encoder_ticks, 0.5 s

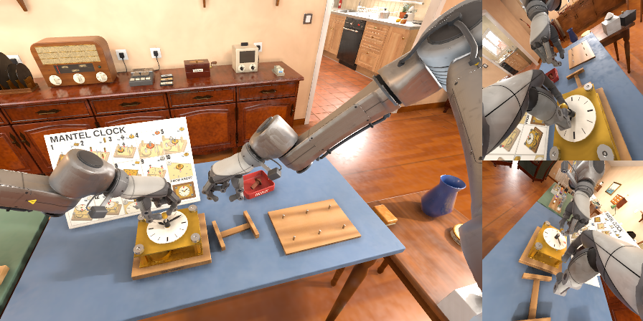R joints 105 59 -133 112 15 10 72, 580 -106 158, 3 8 -100, 26 96 9, 15, tips 16 29 122, 18 73 124, 7 47 80, -11 43 71. L joints 98 53 -125 104 -5 11 95, 588 55 137, 0 -9 -100, -26 96 -9, 3, tips 17 -37 121, 19 -63 124, 7 -49 68, -11 -47 60. Torso joints 725. Base. Camera 140 -25 637, 76 -23 -61, -28 -96 0
3239,2716,536,3320,2216,2162,2870,15,16,29,122,18,73,124,7,47,80,-11,43,71,3165,2647,628,3226,1989,2174,3124,3,17,-37,121,19,-63,124,7,-49,68,-11,-47,60,725,0,0,2048

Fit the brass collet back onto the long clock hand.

3239,2716,536,3320,2216,2162,2870,15,16,28,122,18,73,124,7,47,80,-11,43,71,3165,2636,620,3222,1984,2164,3120,0,17,-42,120,19,-59,122,7,-49,68,-11,-47,60,725,0,0,2048
